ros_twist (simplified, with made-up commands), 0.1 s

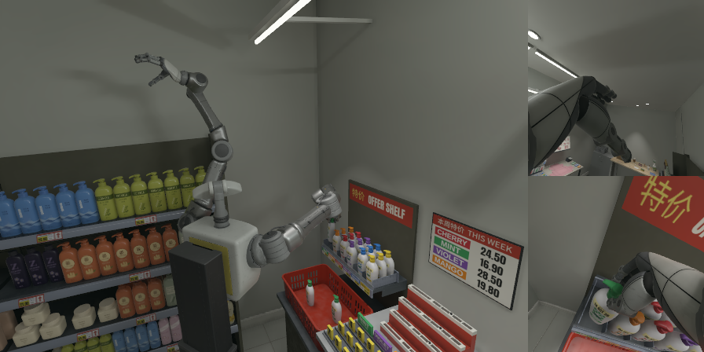R 863 -201 1107, 14 12 -98, 70 -71 1, 18, tips 16 33 134, 26 67 136, 6 67 135, -11 47 60. L 61 358 2043, -63 76 -17, 57 29 -77, 104, tips 9 10 133, 25 -112 135, 6 -113 135, -11 -113 131. Base. Camera -729 -760 1855, 81 54 -25, 54 -84 -7

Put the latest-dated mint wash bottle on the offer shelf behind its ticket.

right_twist: {linear: {x: 0.136, y: -0.107, z: -0.055}, angular: {x: -0.08, y: -0.10, z: 0.86}}
right_gripper: {position: 0.003}
right_thumb: {thumb_x: 0.000, thumb_y: 0.000, thumb_z: 0.000}
right_index: {index_x: 0.000, index_y: 0.000, index_z: 0.000}
right_middle: {middle_x: 0.000, middle_y: 0.000, middle_z: 0.000}
right_ring: {ring_x: 0.000, ring_y: 0.000, ring_z: 0.000}
left_twist: {linear: {x: 0.000, y: 0.000, z: 0.000}, angular: {x: 0.00, y: 0.00, z: 0.00}}
left_gripper: {position: 0.104}
left_thumb: {thumb_x: 0.000, thumb_y: 0.000, thumb_z: 0.000}
left_index: {index_x: 0.000, index_y: 0.000, index_z: 0.000}
left_middle: {middle_x: 0.000, middle_y: 0.000, middle_z: 0.000}
left_ring: {ring_x: 0.000, ring_y: 0.000, ring_z: 0.000}
cmd_vel: {linear: {x: 0.000, y: 0.000}, angular: {z: 0.00}}
